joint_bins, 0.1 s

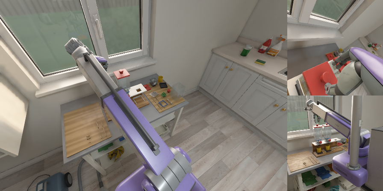R joints -7 112 193 -36 -99 63, 722 -27 443, -3 -1 -100, 39 -92 0, 49, tips 15 14 122, 24 79 123, 6 78 123, -8 31 77, -18 32 68. Torso joints 692. Base. Camera 23 124 874, 58 -41 -71, -58 -82 0

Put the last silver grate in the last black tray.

128 128 128 128 128 128 128 128 129 128 128 128 128 128 128 128 128 128 128 128 128 128 128 128 128 128
